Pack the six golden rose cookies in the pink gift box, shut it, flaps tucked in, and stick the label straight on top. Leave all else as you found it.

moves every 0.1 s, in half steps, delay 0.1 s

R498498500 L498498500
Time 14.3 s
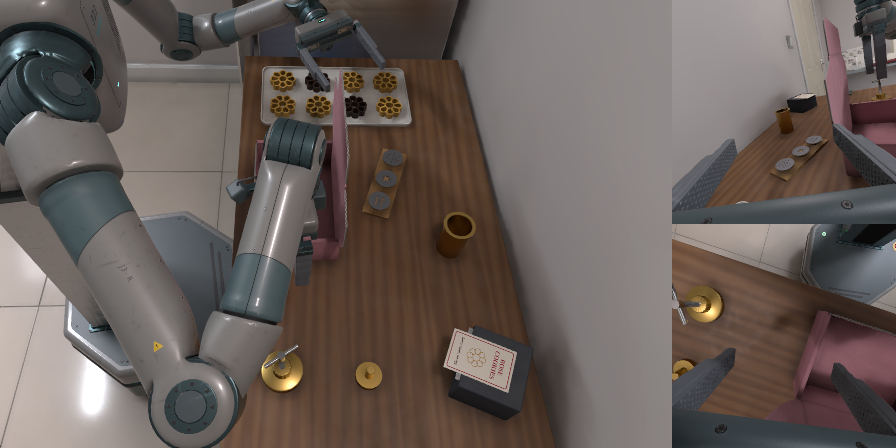C558 R497703362500600500478500598128e472664287 L526701471549507413413510452128e414728530

B495500499
B484499498
B467498495
B453497493
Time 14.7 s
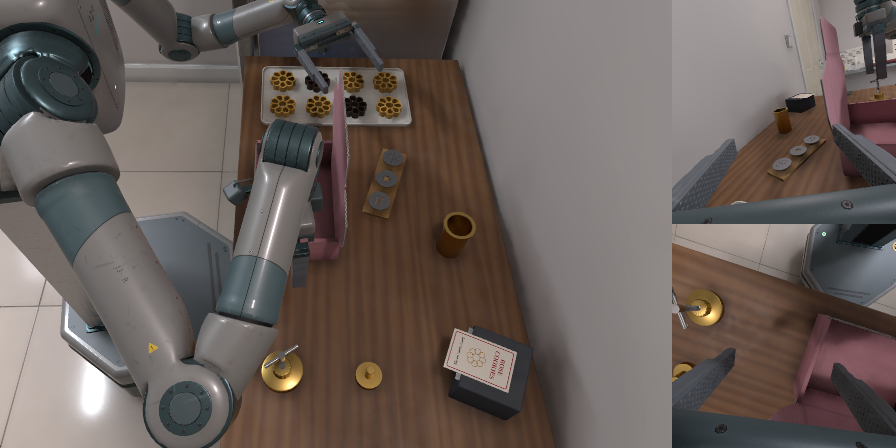C558 R495703361499600500479500598128e469664286 L523701469548507413413510452128e412728529

B443496491
B440496491
B443497491
B452498493
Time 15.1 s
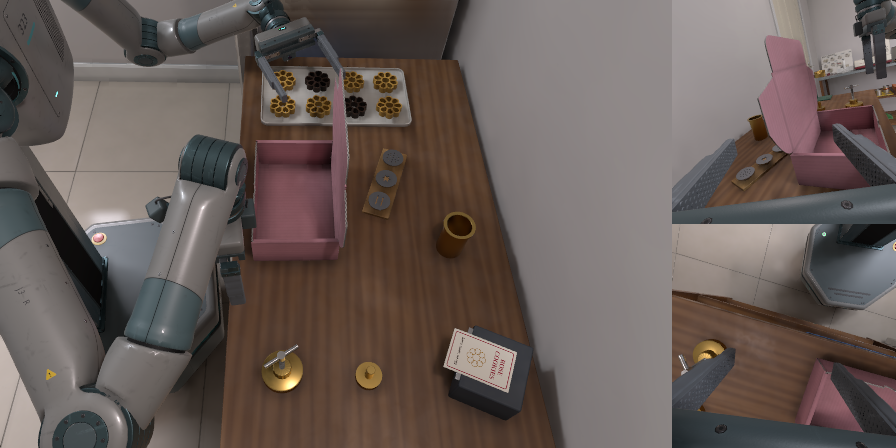C558 R469702351500600500481500598128e445664278 L500700459546507412412511454128e393728522

B465498495
B481498497
R503500504 B490497496
B486491490
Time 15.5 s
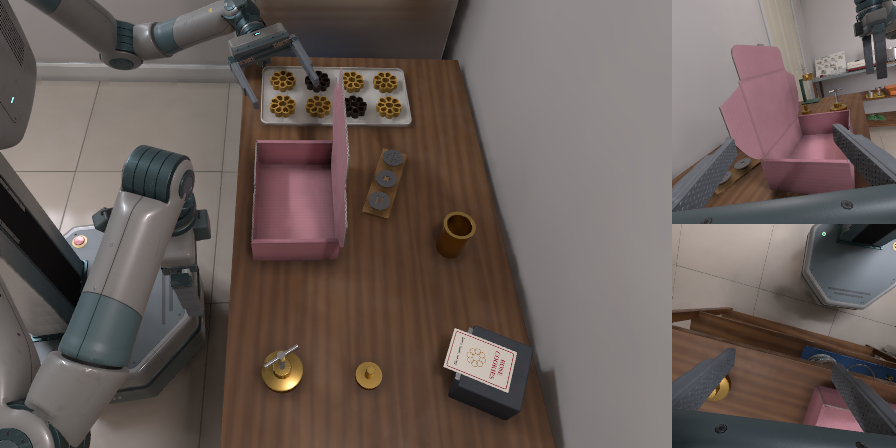C558 R456702347500600500483500598128e428665273 L489700454545507411411511455128e381728518

B472483482
B459476474
B452473470
B453473471
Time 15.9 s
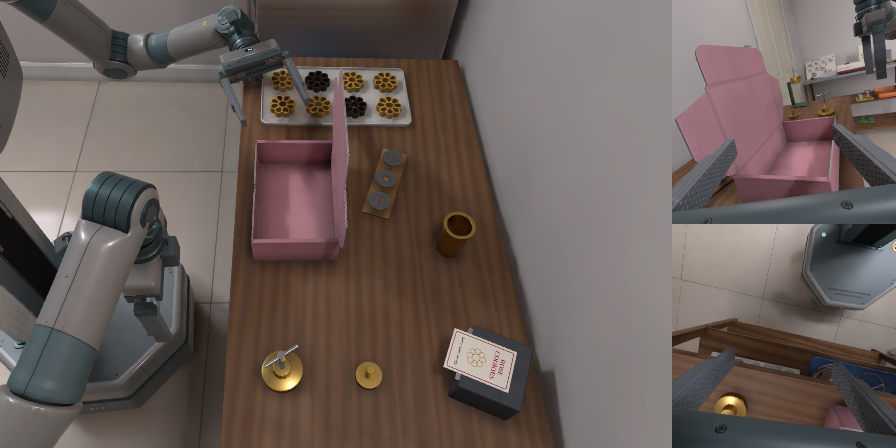C558 R442703333499600500488500599128e413664262 L481701438540507409409510461128e376728509

B460477475
B473484483
B488494492
hold
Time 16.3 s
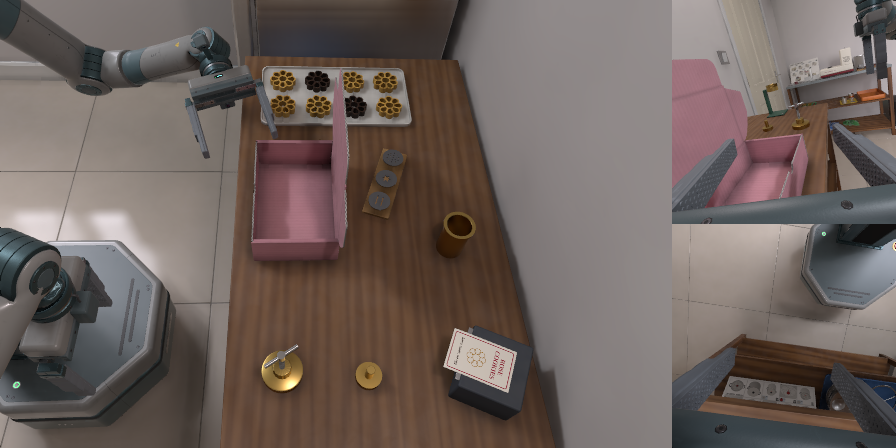C558 R422703315500600501494499600128e387665246 L468700417534507406406511466128e368728494

hold
hold
hold
hold
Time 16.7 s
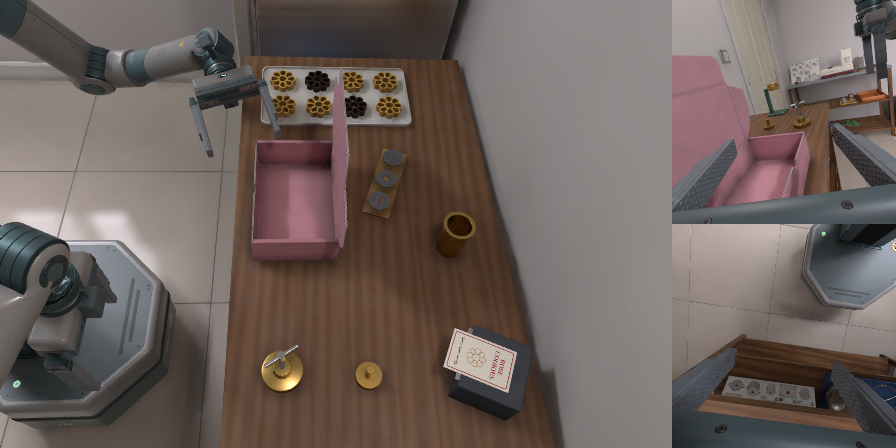C558 R424703317500600500494500600128e387665246 L470701419534507406406510466128e368728494

hold
L499500504
hold
hold
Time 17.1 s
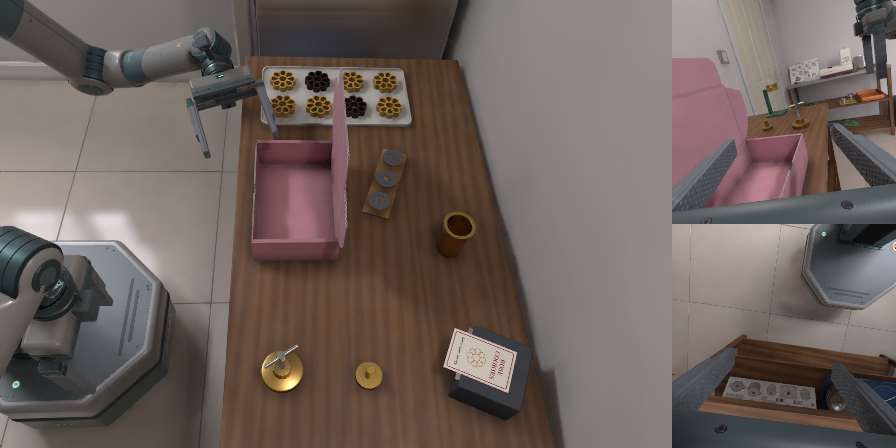C558 R423703316500600500494500600128e386664246 L469701418534507406406510466128e368728494

hold
hold
hold
hold
R523490508501518504500e523490506 L502496508503492503500
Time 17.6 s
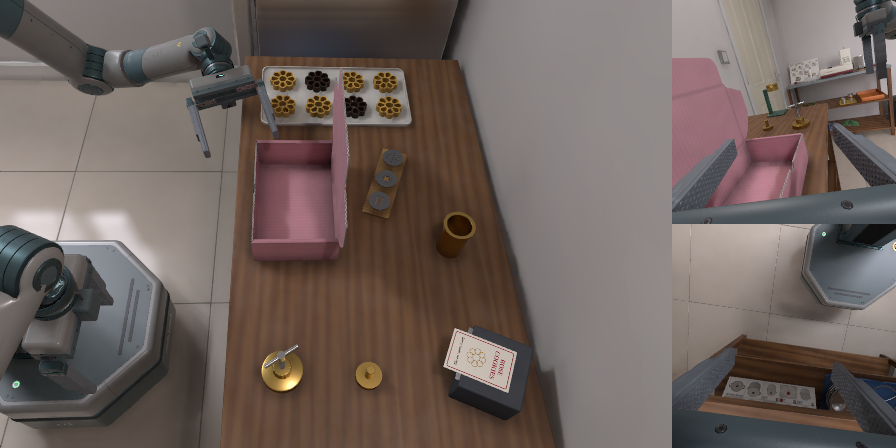C558 R423703316500600500494500600128e386664246 L469701418534507406406510466128e368728494

R551482512505540509494e544476515 L506494515507484509496
R587470521506568515500e572454525 L513492523513472515500
R613462526507588519493e583438530 L517494532516464520496
R628454528504604520500e591420535 L520492542517460522500
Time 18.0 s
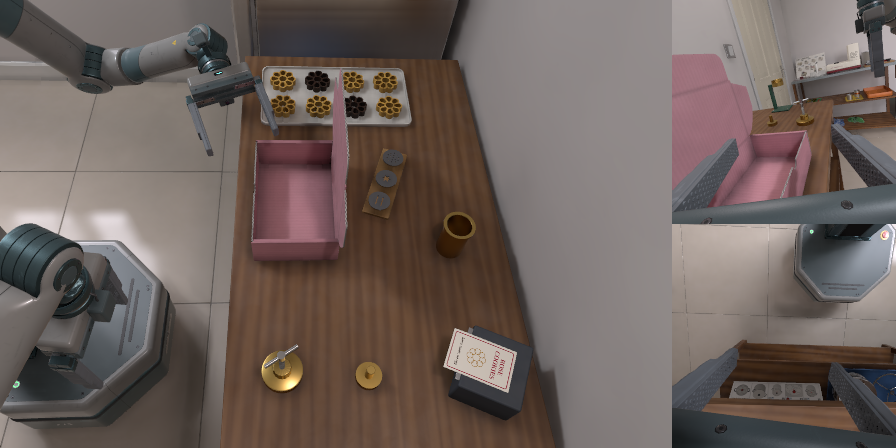C558 R429701317496600502510498599122e391662247 L469700420540511409408508461124e367728496

R633450529502614520494e587414536 L520492550517458524496
R630448526499620517500e582420541 L521490560517456524500
R621448524498624515493e572430542 L522490569518456526495
R607448519496626509500e556446536 L525490582518456526500
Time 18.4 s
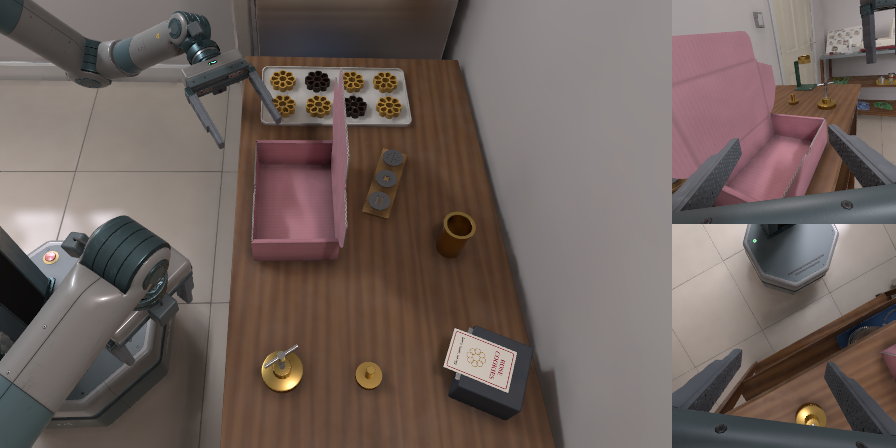C558 R449694321487599509562501578111e405650253 L473700426556526421418502443116e366727499

R592450518495626505491e541456528 L529492594516458527494
R570452513496626499500e520468513 L533494609516458529500
R548456507498626492489e496480495 L539496622515460531493
R515458500504626484500e462486467 L545498631514462534500
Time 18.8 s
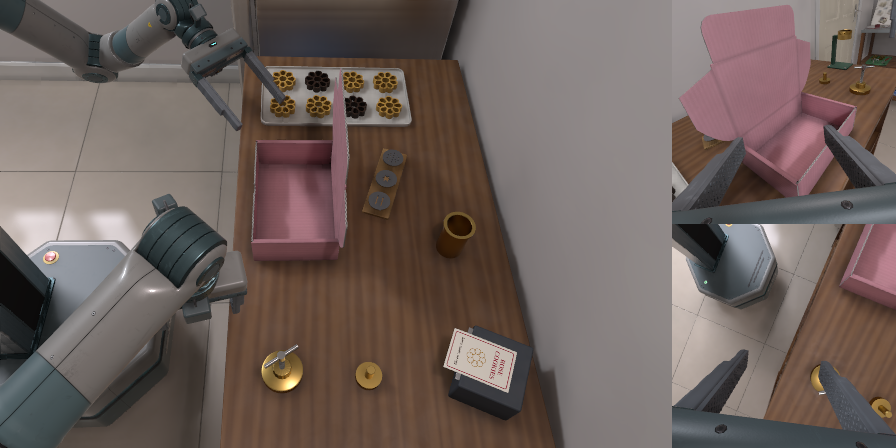C558 R465687324490598514597507522095e412642258 L477699440567541438433497426105e369725502

R486462494510622478488e433488446 L552498631514462535494
R451464489520618474500 L555500622513464538500
R427468483525612472482 L558500608513464538496
R412468483530614475500 L557502592513466538500
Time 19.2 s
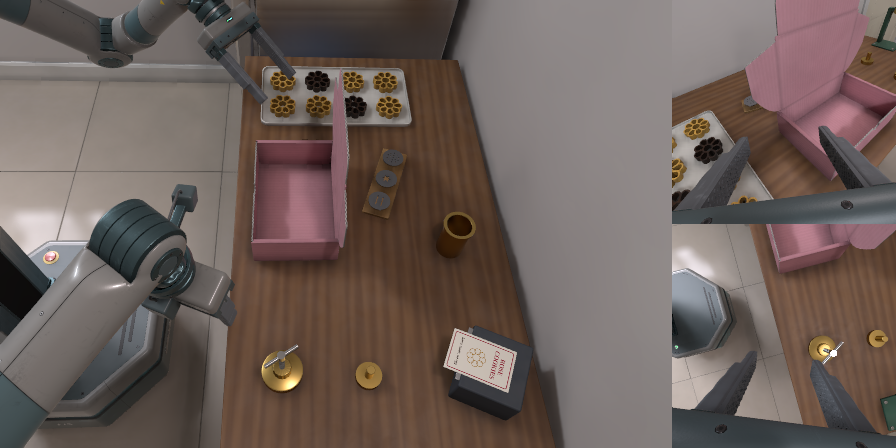C558 R466681323510598517591498458072e404639251 L485699459569557455450492413092e379717508

R414466483531614477487 L555502576513466540497
R454464490527614478500 L553500562515466539500
R504464499519610480495 L552500550515466539497e594412511
R546468508514594482500 L551500540515466537500e591398520
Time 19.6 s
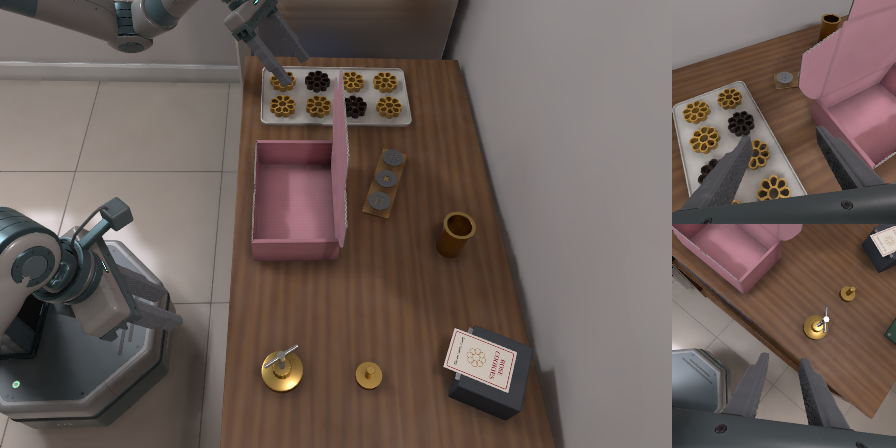C558 R454677321532593518557496418041e386637240 L493699471563572469466489406085e393707511

R566470513510572483500 L550500536517464537497e586386526
R553478510504546486500 L546498529517464537500e586382517
L538494525516466535500e583384506
L530492517515470531500e572396498
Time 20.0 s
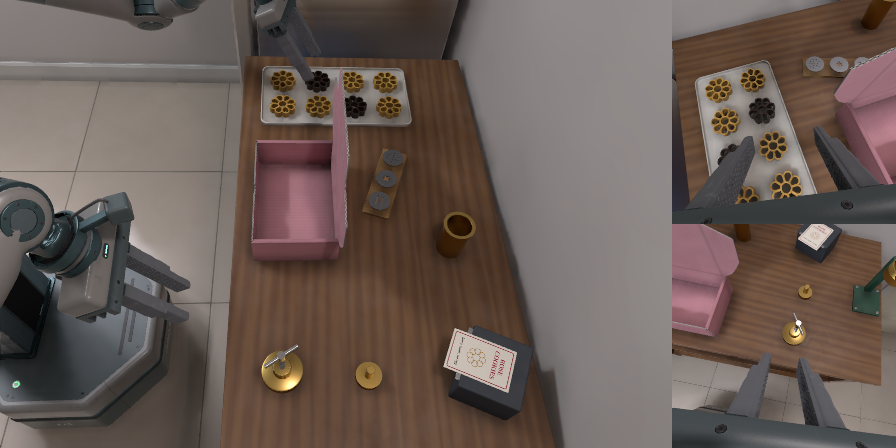C558 R462672322548587505509500400036e395637245 L503700477549587488489493401079e406691513

L524492512511476526500e558414492
L515496508509484516500e538442493
R499498502
hold
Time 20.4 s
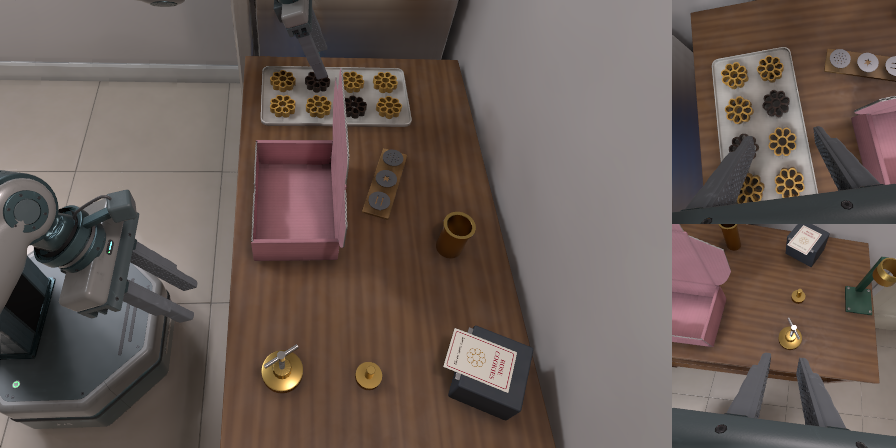C558 R463671322550586502505500400036e396638246 L507699479536593501503499400079e416676513

L499496502
hold
hold
hold
hold
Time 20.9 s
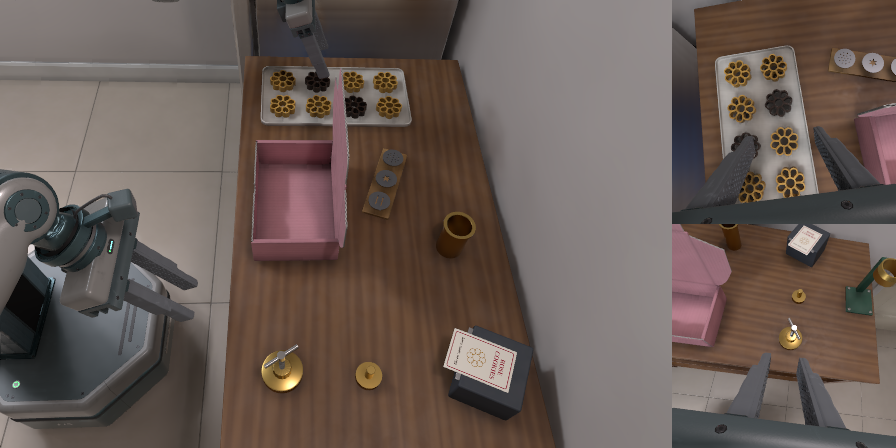C558 R463671322550587502505500400036e396638246 L508699480534594502505500400079e417675513

hold
R496496501 L496498501
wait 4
R499508502e502508501 L499508502e501510498
R499522502e502522501 L499522502e501524498
R497542503e502540501 L498542501e501542498
R498558501e501556502 L498558501e499556498
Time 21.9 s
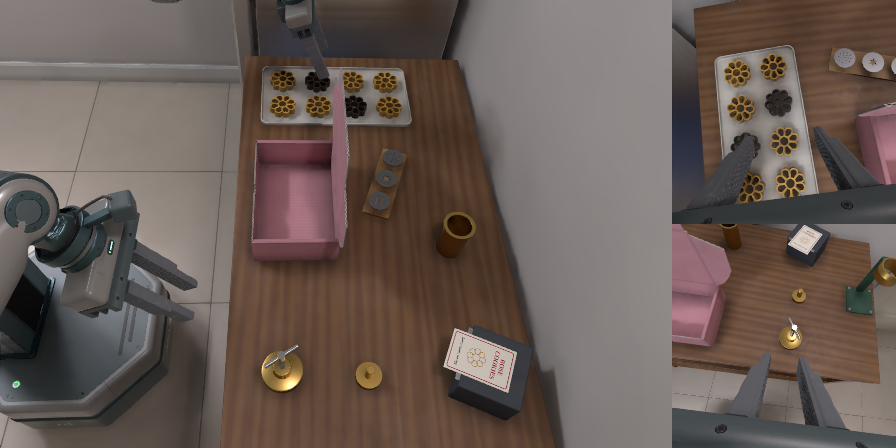C558 R463673322550587503505500400036e396638246 L507700480534594502505500400079e417676513

R498566501e500564500 L498566501e499562498
R498564501e501566502 L498566501e499564498
R496562501e502564501 L498562501e501562498
R496560501e502564501 L498560501e501562498
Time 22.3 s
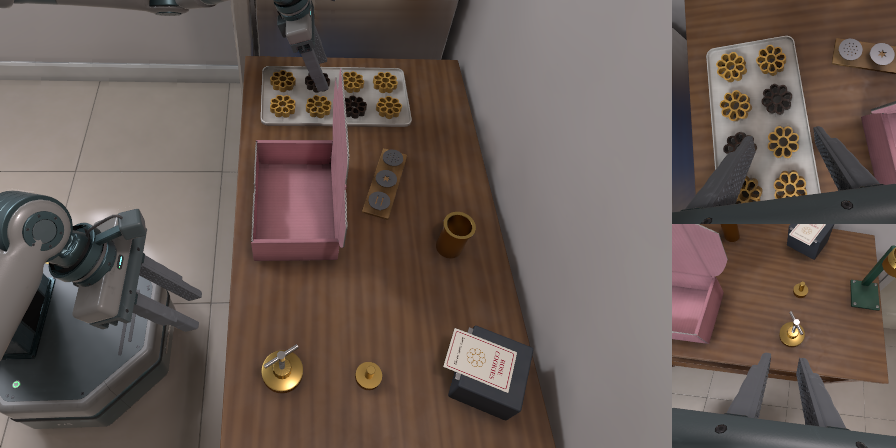C558 R463681322550587503505500400036e396647246 L507709480534594502505500400079e417685513

R496558501e502564501 L498558501e503562497
R498550501e505560503 L498548501e505558496
R498532501e505544503 L498532501e505542496
hold
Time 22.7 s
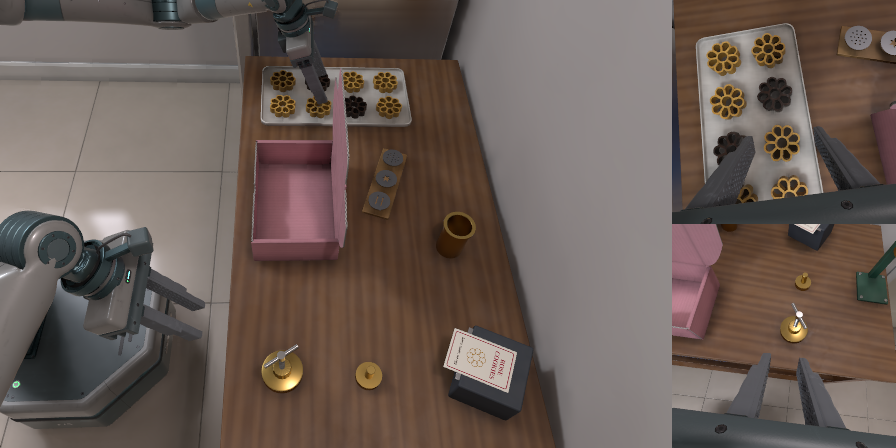C558 R463692322550587503505500400036e396656246 L507719480534594502505500400079e417694513

hold
hold
hold
hold
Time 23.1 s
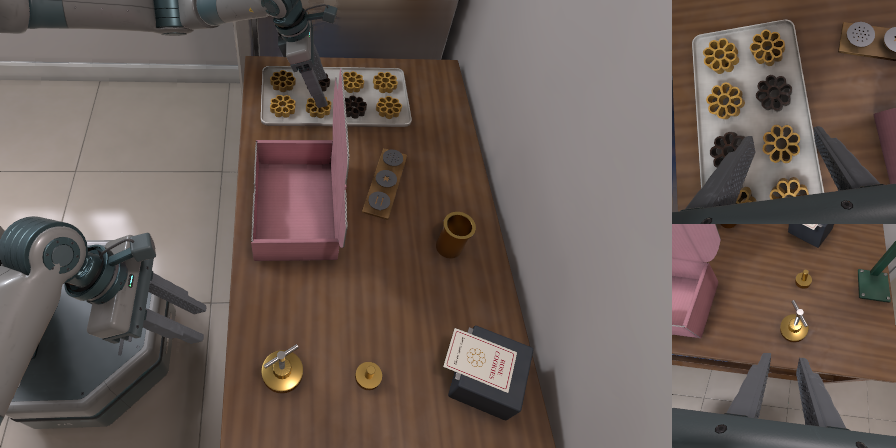C558 R463693322550586503505500400036e396659246 L507721480535594502505500400079e417697513

L495512505
L494520510498498501500e491500513
L494528514e486500518
L494530514498498501497e485498521
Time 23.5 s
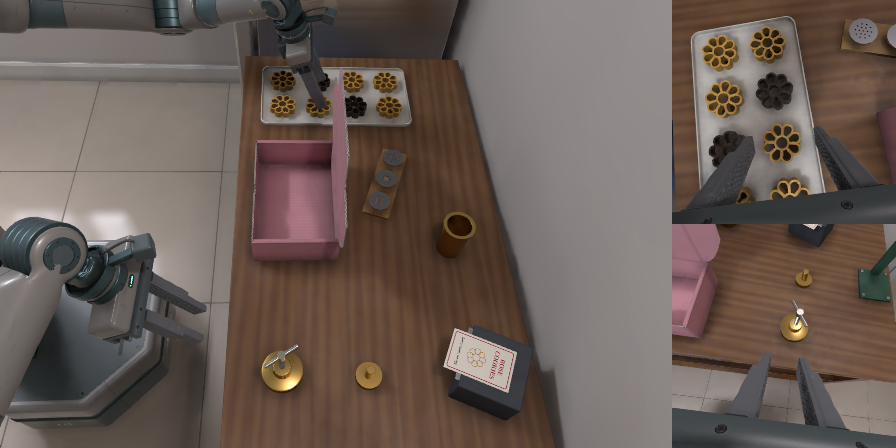C558 R463694322550587503505500400036e396659246 L507723480534594502505500400079e416698514

L495540512e485506515
L495552505500500500497
L497558503500500500500
L499556502
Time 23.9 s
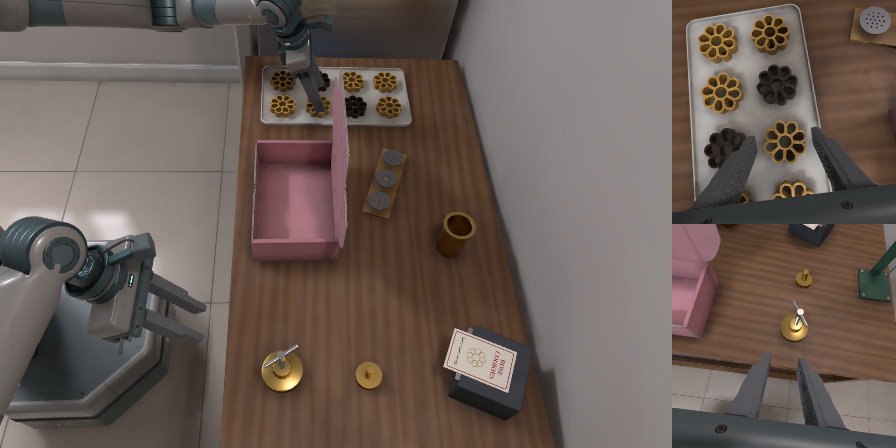C558 R463694322550587502505500400036e396659246 L507730482534594502506500400073e414698517

L499544502
L498528501
L498514501
hold
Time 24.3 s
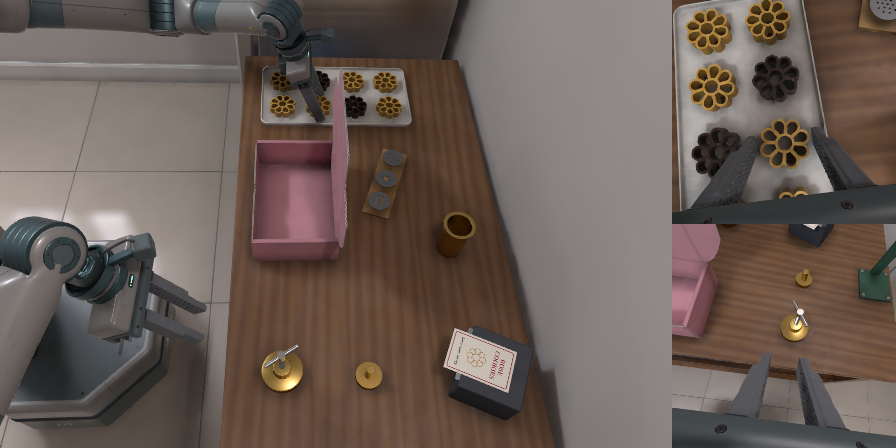C558 R463694322550587502505500400036e396659246 L507736482534594502506500400073e412701517

hold
L498504501500500500497
L498504501500500500496
L498504501498500501497
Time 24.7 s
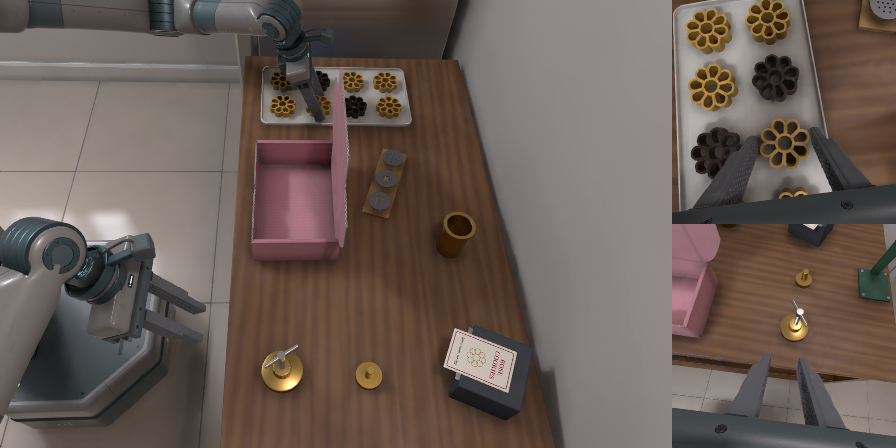C558 R463694322550586503505500400036e396659246 L507737482534594502506500400070e412701517

hold
L498504501498500501497
hold
L498504499500500500497
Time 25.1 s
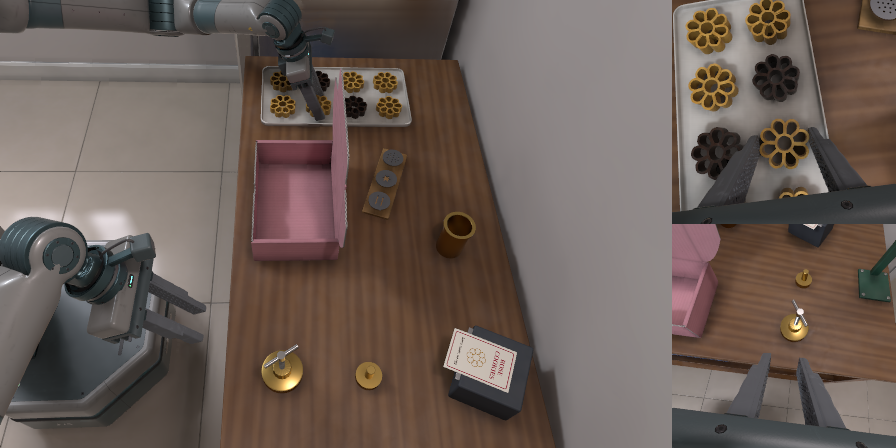C558 R463694322550587503505500400036e396659246 L507737482534594502506500400065e412701517

hold
L498500499500500500497
L498478499
L498450499
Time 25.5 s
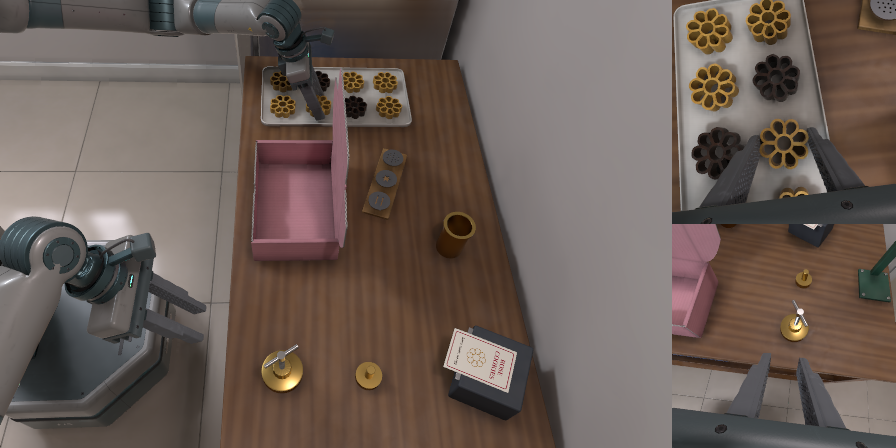C558 R463694322550587502505500400036e396659246 L507737482534594502506500400062e412701517

L498410499
L492384494e530438504
L480380472e531426508
L466392445e529416513
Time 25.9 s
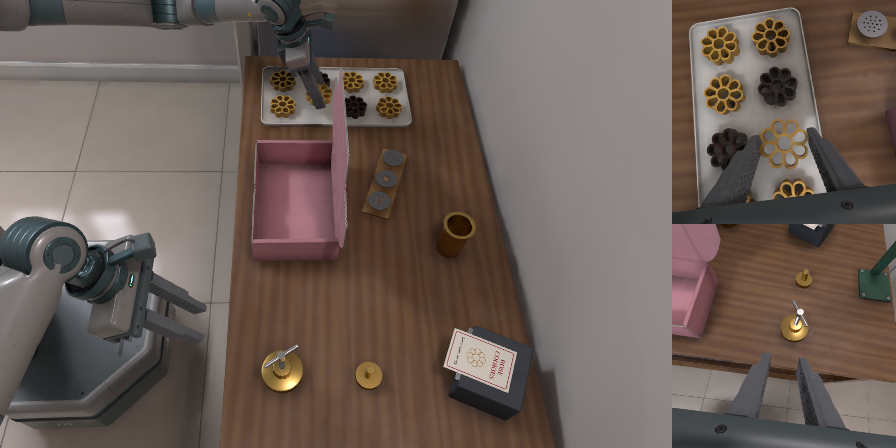C558 R463694322550587502505500400036e396659246 L506724481534594502506500400062e414697517

L453424416e526420509
L447456392e524428504
L446482376e530452481
L450494369e536458467
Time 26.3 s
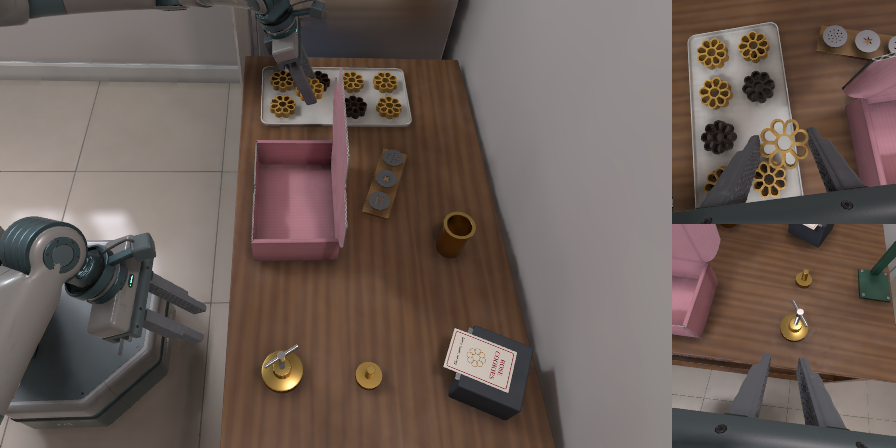C558 R463694322550587502505500400036e396659246 L500713469535594502506500400062e418685519

L457500363e544468448
L463500363e548460441
L467502360e549472430
L469502361e551464423
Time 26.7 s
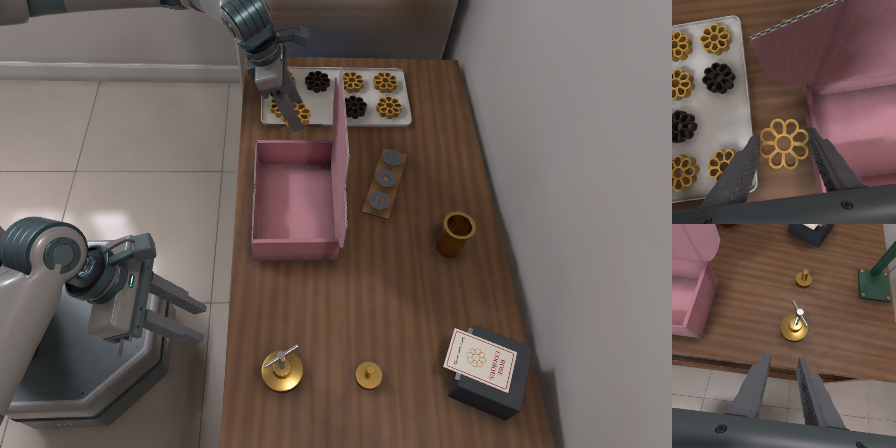C558 R463694322550587502505500400036e396659246 L494713448534594502506500400062e424678513

L470502359e551466415
L471500361e547474410
L473506362
L475512368e540490397
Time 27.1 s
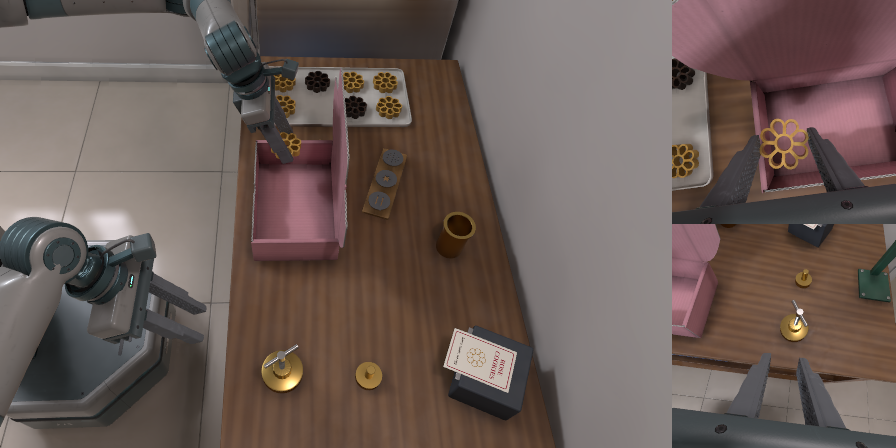C558 R463694322550587502505500400036e396659246 L490713429534594502506500400062e432673501

L482520386e532482414
L490524412e523486433
L495522447e513496457
L497514474e506500477
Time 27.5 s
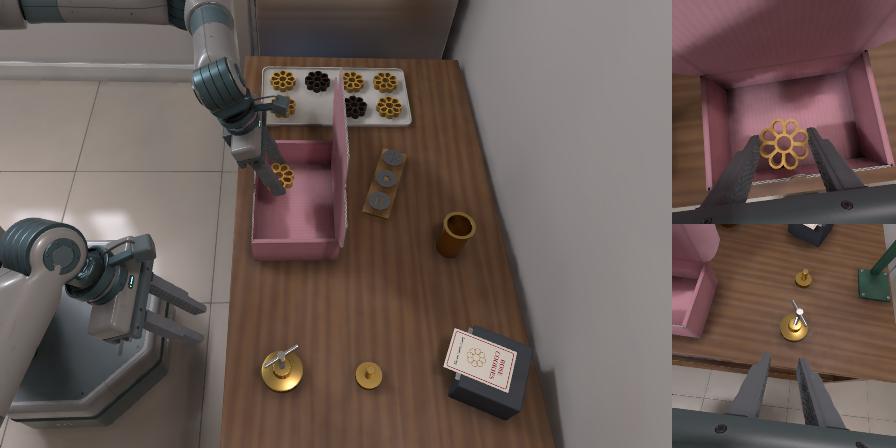C558 R463694322550587503505500400036e396659246 L487717409534594502506500400062e437671487

Le502502491
hold
hold
hold
L499530502
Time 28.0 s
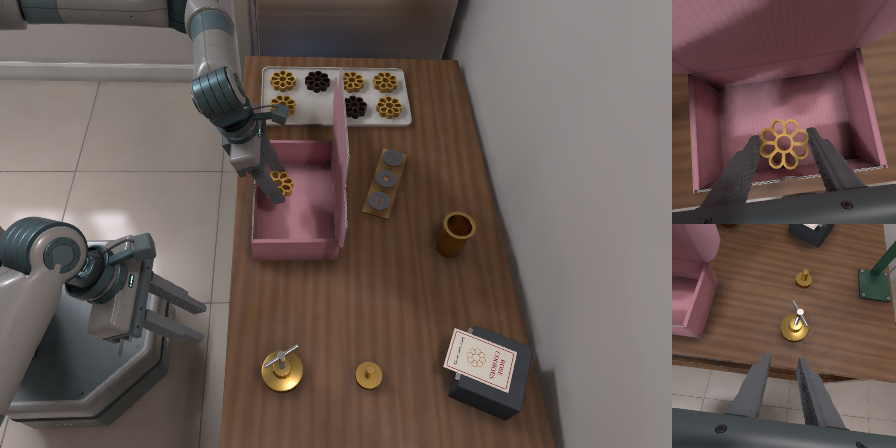C558 R463694322550587503505500400036e396659246 L487718406534594502506500400062e438671484

L499564502
L499592504
L499596502
L499578502
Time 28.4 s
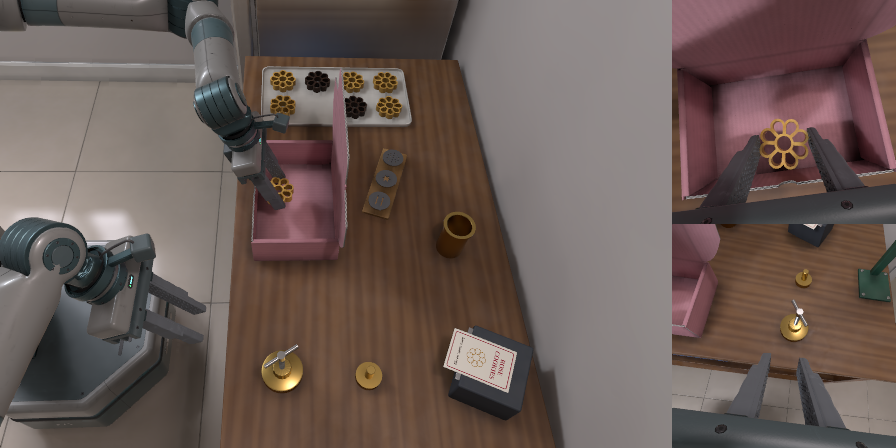C558 R463694322550587503505500400036e396659246 L488725406534594502506500400062e437675485

L498556501
L496532501
L499518502
L499508502
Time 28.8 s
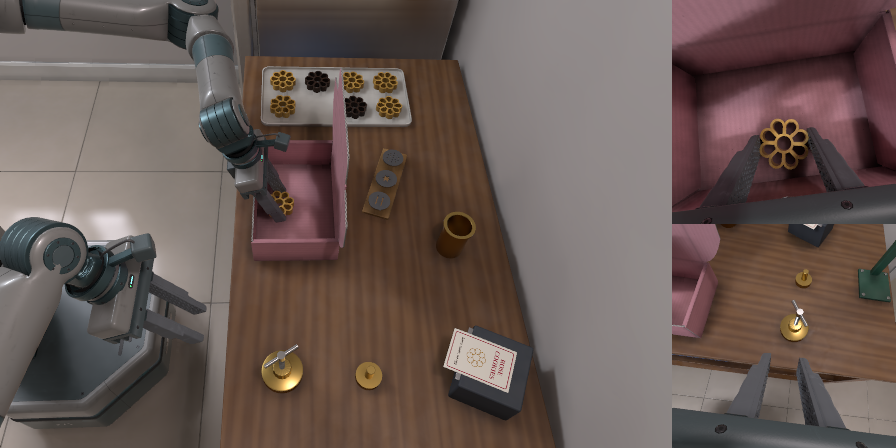C558 R463694322550587503505500400036e396659246 L488736406534594502506500400062e436681485

L499504502499500498508
hold
hold
hold
